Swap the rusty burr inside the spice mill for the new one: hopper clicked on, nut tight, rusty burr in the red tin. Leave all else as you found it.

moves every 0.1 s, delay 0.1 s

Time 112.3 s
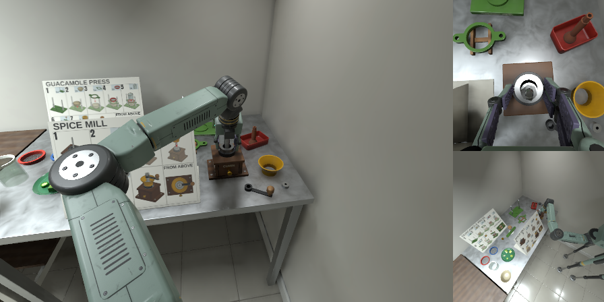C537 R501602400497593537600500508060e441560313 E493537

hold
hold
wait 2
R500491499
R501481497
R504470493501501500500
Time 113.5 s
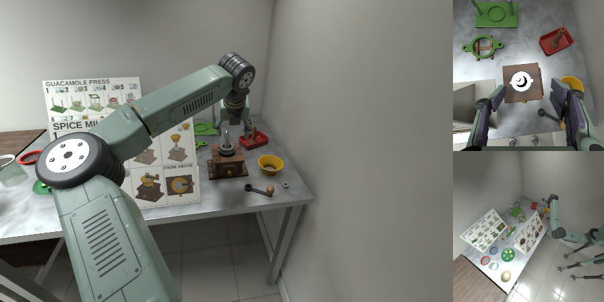C537 R508585395500591542600499502084e442552311 E493537

R544501490507508498500e508503508
R546510493508509498500e509509511
R544522497508510499500
R540531501509510499500
R533538505509509499500
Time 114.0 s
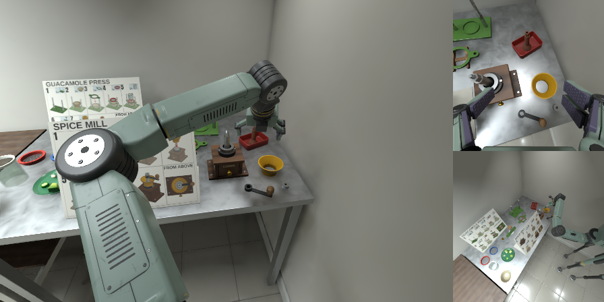C537 R530587391509585552599498487116e447554315 E493537

R528542508508508499500
R520543511507507500500
R513541512506506500500
R507533510504504499500
R503522507503503499500
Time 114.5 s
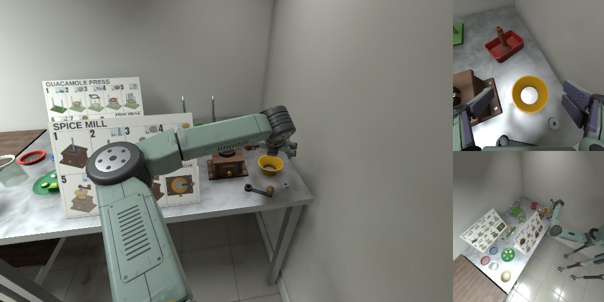C537 R543607395517577561596500473116e450565320 E493537

R501511504
R500504501
hold
hold
hold
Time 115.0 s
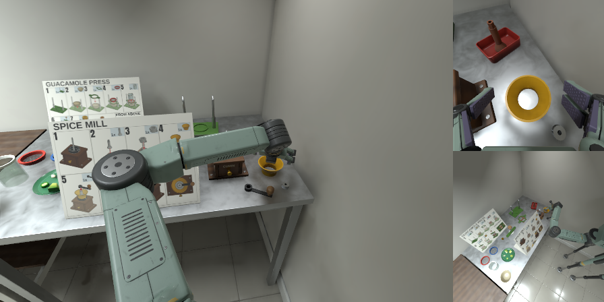C537 R544613397519575563596500471116e450569321 E493537

hold
R501508503
R501517507
R502524509
R502524509
R502520506
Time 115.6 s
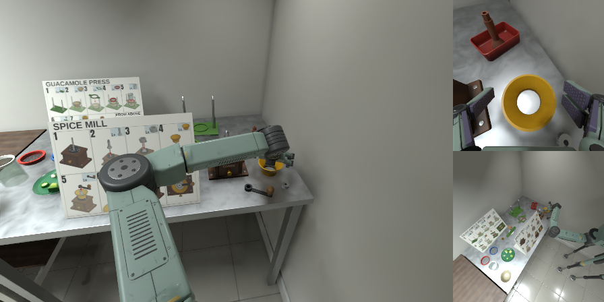C537 R545620399519576562596500471116e451572322 E493537

R501513504
R501507502
hold
hold
R500500500500500500464
hold
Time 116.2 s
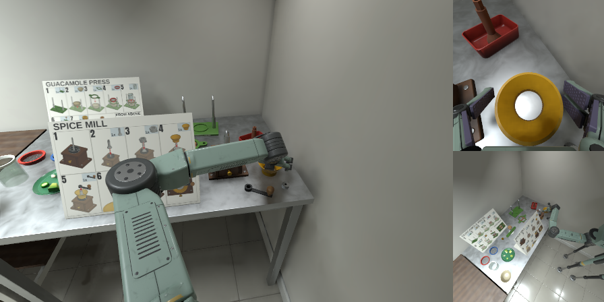C537 R545625401519575563596500471116e452576323 E493537

hold
hold
hold
hold
hold
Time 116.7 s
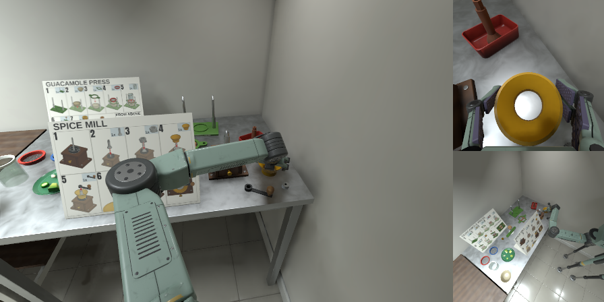C537 R545625401519575563596500471094e452576323 E493537

hold
hold
hold
R500491500
R499480500500499500500
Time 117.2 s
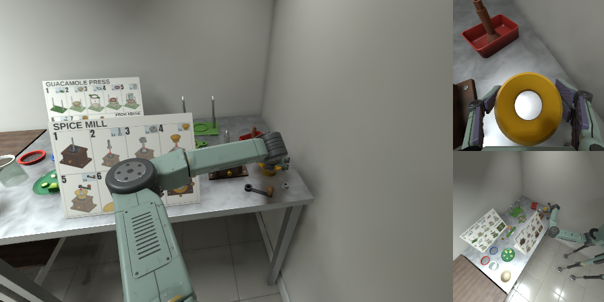C537 R545625401519576563596500471094e452576323 E493537

R497466500500498500500
R495456501500496500500
R489449501501495501500
R484448501502494500500
R476449502502494500500
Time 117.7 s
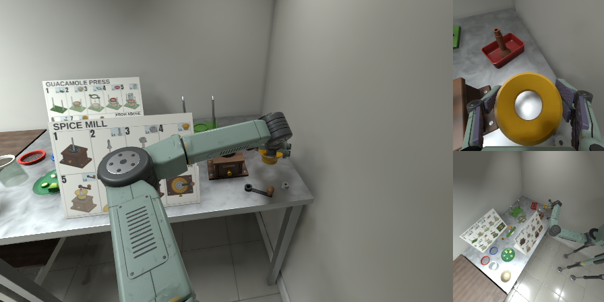C537 R543608401516575564597500475094e452567322 E493537

R470451502502493500500
R465455502502493500500
R461459503502492500500
R457465503502493500500
R453470503503493500500
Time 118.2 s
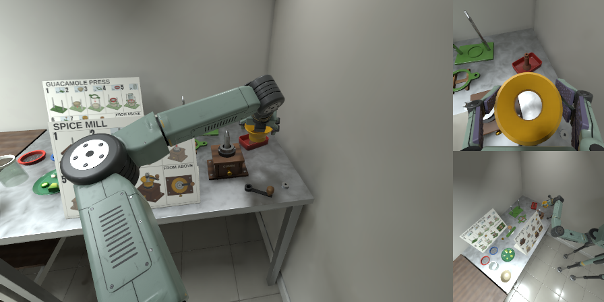C537 R527583402508573568599500487094e445556315 E493537

R453480503503494500500
R456488503502495500500
R466499502501497500500
R476509502501498500500
R487520501
